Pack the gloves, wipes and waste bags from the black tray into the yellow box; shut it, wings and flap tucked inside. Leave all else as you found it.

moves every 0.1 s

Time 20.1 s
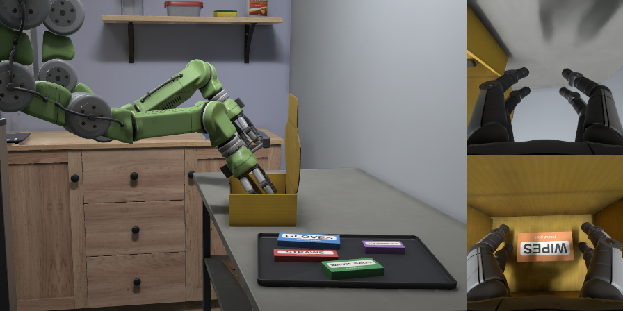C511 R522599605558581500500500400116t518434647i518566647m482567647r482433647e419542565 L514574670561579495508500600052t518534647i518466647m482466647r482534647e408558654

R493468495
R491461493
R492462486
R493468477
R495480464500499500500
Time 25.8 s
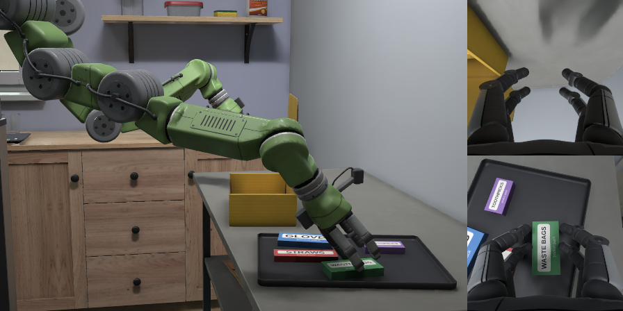C511 R557597504558581514523500403046t518469646i518531646m482531647r482469647e452528524 L514574669561579495508500600052t518534647i518466647m482466647r482534647e408558654

R498501501
hold
Rt500502500i500497500r500503500
Rt500508500i500492500r500508500
R499502501t500511500i500488500r500505500
Rt500499500i500499500m500497500r500502500
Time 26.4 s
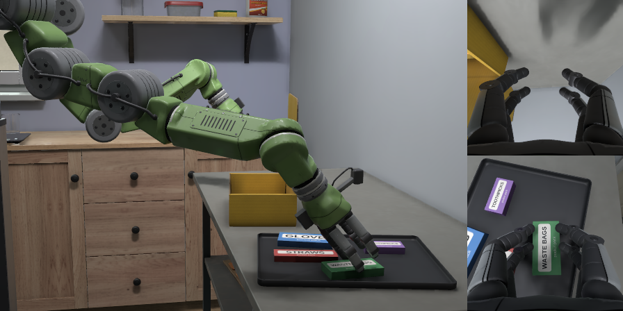C511 R558598504558581513523500403029t518478646i518523647m482532647r482471647e452528524 L514574670561579495508500600052t518534647i518466647m482466647r482534647e408558654

Rt500499499i500498499m500492499r500507498
Rt500500499i500498498m500490498r500509498
Rr500509498
R498501501t500504499i500495499m500489498r500511498
R498499501
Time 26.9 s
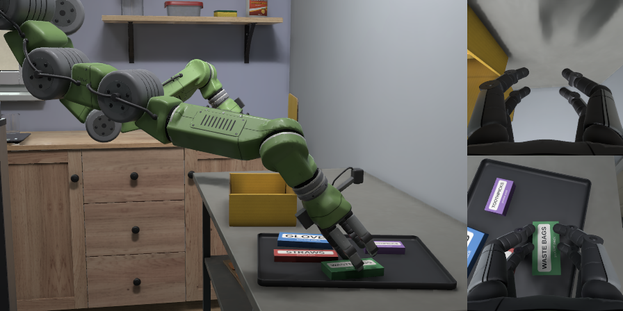C511 R558597504558581513523500403025t518478645i518520645m482528646r482474646e452528524 L514574670561579495508500600052t518534647i518466647m482466647r482534647e408558654

R498494502t500503500i500497500m500489499r500511498
R498489504t500503500i500497500m500488498r500510498
R499481507i500496499m500487497r500512497
R499477508t500502499
R499478508
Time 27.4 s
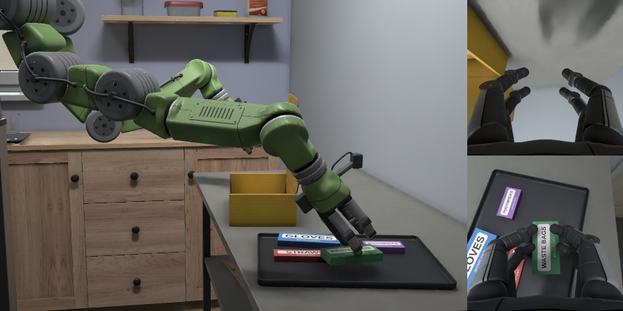C511 R557590506558581514523500403017t518482644i518515644m482527647r482474647e450527525 L514574669561579495508500600052t518534647i518466647m482466647r482534647e408558654

R499484506
R499492503
hold
hold
hold
hold
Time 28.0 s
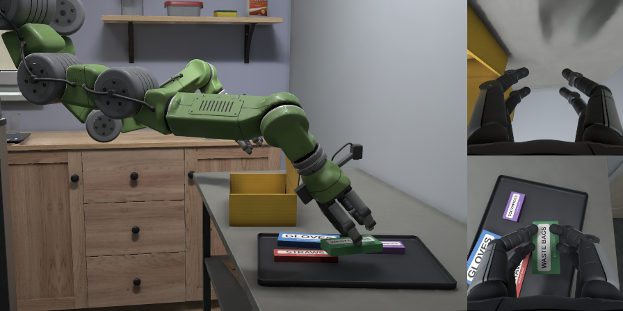C511 R557587507557581514523500403016t518482644i518515644m482527647r482474647e449527526 L514574669561579495508500600052t518534647i518466647m482466647r482534647e408558654

hold
hold
hold
R498498500
hold
hold
hold
hold
hold
hold
R499499501
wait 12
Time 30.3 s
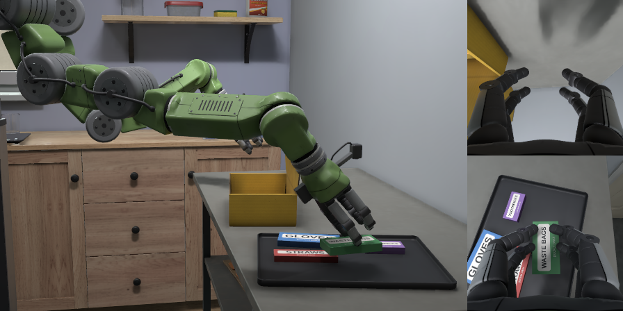C511 R557587507557581514523500403016t518482644i518514644m482527647r482474647e449527526 L514574669561579495508500600052t518534647i518466647m482466647r482534647e408558654

R491497509500501500500
R482494520500502500500
R472491532500502500500
R466488540500502500500e462519526
R462489544500503500500
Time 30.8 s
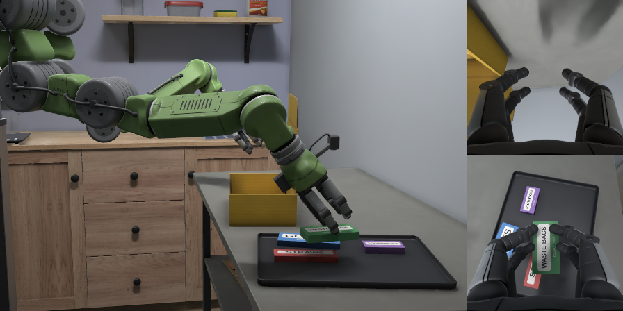C511 R547584519558581512520500402016t518482644i518514644m482527647r482474647e436533535 L514574669561579495508500600052t518534647i518466647m482466647r482534647e408558654

R462489545500503500500
R463489544500503500500
R463489544501503500500
R463489544501503500500
R464489545500503500500
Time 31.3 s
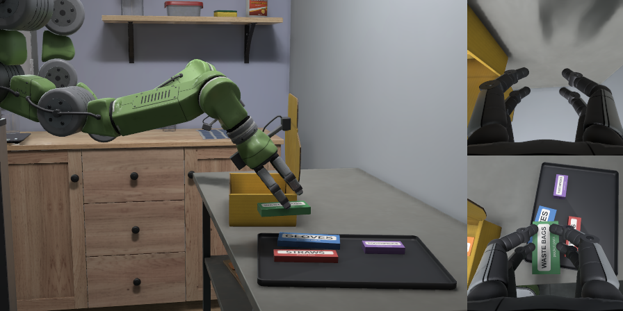C511 R527578542559580508514500401016t518482644i518514644m482527647r482474647e414538546 L514574670561579495508500600052t518534647i518466647m482466647r482534647e408558654

R470491547500503501500
R478494550501503501500
R489497554501502500500
R498500557501502500500
R502500558500503500500
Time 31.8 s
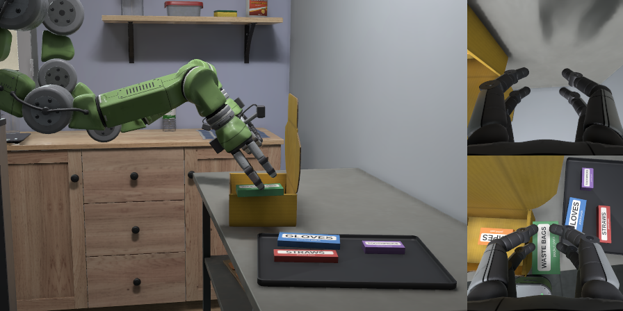C511 R517576569559581505508500400016t518482644i518514644m482527647r482474647e406537551 L514574670561579495508500600052t518534647i518466647m482466647r482534647e408558654

R502500558500503500500
R502500557501503500500
R502502555501503500500
R503509546
R504519536500501500500
